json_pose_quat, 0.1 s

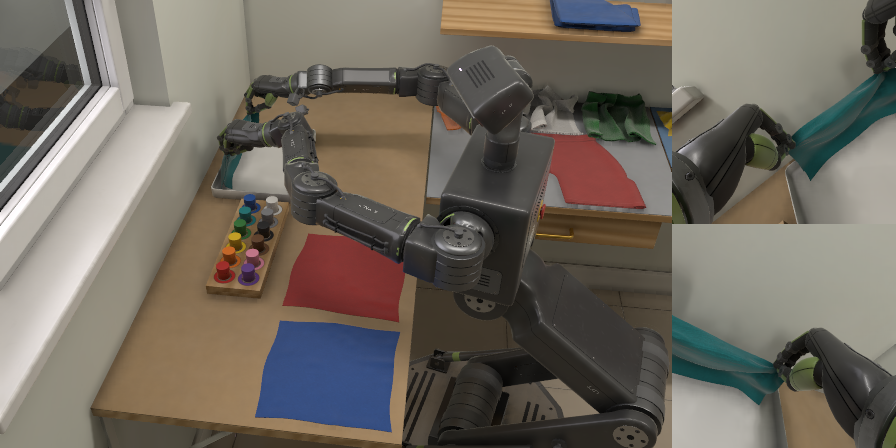R 741 -316 113, 50 4 -86, 86 1 50, 0, tips 16 49 121, 24 53 124, 6 53 124, -10 43 56, -22 42 51. L 697 -117 111, 49 -3 -87, -87 -2 -49, 0, tips 13 -47 120, 23 -45 124, 5 -58 123, -10 -43 56, -22 -42 51. Base. Camera -163 1258 1141, 31 -72 -62, -92 -38 -1
{"right": {"position": [0.741, -0.316, 0.113], "rotation": [0.171, 0.674, 0.691, 0.197], "gripper": 0.000, "thumb": [0.016, 0.049, 0.121], "index": [0.024, 0.053, 0.124], "middle": [0.006, 0.053, 0.124], "ring": [-0.010, 0.043, 0.056], "little": [-0.022, 0.042, 0.051]}, "left": {"position": [0.697, -0.117, 0.111], "rotation": [0.167, -0.687, 0.681, -0.192], "gripper": 0.000, "thumb": [0.013, -0.047, 0.120], "index": [0.023, -0.045, 0.124], "middle": [0.005, -0.058, 0.123], "ring": [-0.010, -0.043, 0.056], "little": [-0.022, -0.042, 0.051]}, "base": [0.000, 0.000, 0.000]}

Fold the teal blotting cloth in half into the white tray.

{"right": {"position": [0.730, -0.320, 0.107], "rotation": [0.170, 0.674, 0.692, 0.196], "thumb": [0.019, 0.065, 0.112], "index": [0.021, 0.042, 0.120], "middle": [0.005, 0.044, 0.118], "little": [-0.021, 0.042, 0.051]}, "left": {"position": [0.684, -0.121, 0.104], "rotation": [0.166, -0.687, 0.683, -0.185], "thumb": [0.018, -0.062, 0.113], "index": [0.019, -0.034, 0.118], "middle": [0.006, -0.050, 0.120], "ring": [-0.011, -0.042, 0.056]}}
